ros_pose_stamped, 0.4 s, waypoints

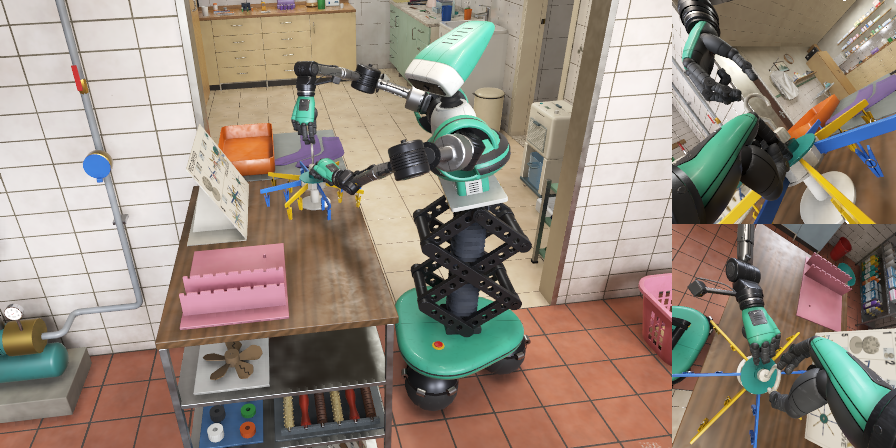R 530 -16 258, -8 -34 -94, 20 92 -35, 34, tips 15 22 124, 23 71 126, 7 71 125, -10 40 66, -21 39 60. L 511 10 114, 44 -57 -69, -42 55 -72, 0, tips 21 -44 80, 17 -47 124, 6 -44 74, -10 -40 66, -22 -39 60. Base. Camera 426 1740 907, 2 -87 -49, -100 0 -4
right_pose: {position: {x: 0.5302, y: -0.0163, z: 0.2581}, orientation: {x: -0.109, y: -0.978, z: 0.175, w: 0.022}}
right_gripper: {position: 0.0337}
right_thumb: {thumb_x: 0.0155, thumb_y: 0.0225, thumb_z: 0.1242}
right_index: {index_x: 0.0234, index_y: 0.0708, index_z: 0.1255}
right_middle: {middle_x: 0.0065, middle_y: 0.0715, middle_z: 0.1250}
right_ring: {ring_x: -0.0098, ring_y: 0.0401, ring_z: 0.0658}
right_little: {little_x: -0.0213, little_y: 0.0392, little_z: 0.0596}
left_pose: {position: {x: 0.5109, y: 0.0102, z: 0.1140}, orientation: {x: -0.297, y: 0.871, z: -0.371, w: 0.125}}
left_gripper: {position: 0.0000}
left_thumb: {thumb_x: 0.0207, thumb_y: -0.0438, thumb_z: 0.0803}
left_index: {index_x: 0.0172, index_y: -0.0472, index_z: 0.1243}
left_middle: {middle_x: 0.0058, middle_y: -0.0437, middle_z: 0.0743}
left_ring: {ring_x: -0.0099, ring_y: -0.0400, ring_z: 0.0664}
left_little: {little_x: -0.0221, little_y: -0.0386, little_z: 0.0597}
base: {forward: 0.0000, left: 0.0000, turn_left: 0.000}

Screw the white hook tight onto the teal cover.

right_pose: {position: {x: 0.5311, y: -0.0204, z: 0.2536}, orientation: {x: 0.360, y: -0.917, z: 0.165, w: -0.058}}
right_gripper: {position: 0.0241}
right_thumb: {thumb_x: 0.0155, thumb_y: 0.0243, thumb_z: 0.1242}
right_index: {index_x: 0.0234, index_y: 0.0691, index_z: 0.1256}
right_middle: {middle_x: 0.0065, middle_y: 0.0693, middle_z: 0.1255}
right_ring: {ring_x: -0.0099, ring_y: 0.0404, ring_z: 0.0658}
right_little: {little_x: -0.0210, little_y: 0.0393, little_z: 0.0594}
left_pose: {position: {x: 0.5119, y: 0.0109, z: 0.1076}, orientation: {x: -0.293, y: 0.876, z: -0.364, w: 0.121}}
left_thumb: {thumb_x: 0.0206, thumb_y: -0.0443, thumb_z: 0.0802}
left_index: {index_x: 0.0172, index_y: -0.0393, index_z: 0.1213}
left_middle: {middle_x: 0.0059, middle_y: -0.0431, middle_z: 0.0745}
left_ring: {ring_x: -0.0099, ring_y: -0.0400, ring_z: 0.0663}
base: {forward: -0.0001, left: -0.0004, turn_left: -0.001}
